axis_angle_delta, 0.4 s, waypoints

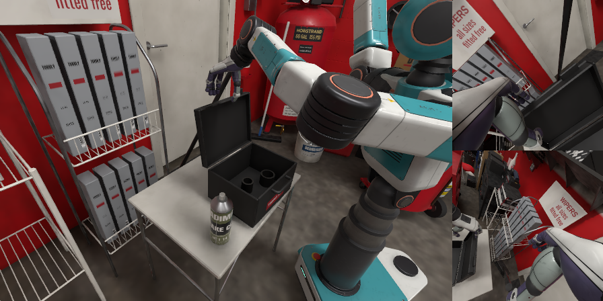R 426 -457 1301, 0 0 -100, 100 0 0, 93, tips 15 -10 122, 21 103 119, 4 105 123, -13 105 119, -28 101 98. L 537 -235 993, 3 -4 -100, -66 75 -5, 62, tips 15 -9 122, 21 -86 123, 4 -86 123, -12 -87 120, -28 -87 105. Camera 631 474 1237, -13 -83 -55, -99 12 5

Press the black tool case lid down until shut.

right position: 0.1 0.0 0.0
left position: 3.0 -3.1 -2.9; rotation: -0.60 -0.80 0.05 0.5; gripper: 6.3; thumb: 0.0 0.0 0.0; index: 0.0 -0.1 0.0; ring: 0.0 0.0 0.0; little: 0.0 0.0 0.1
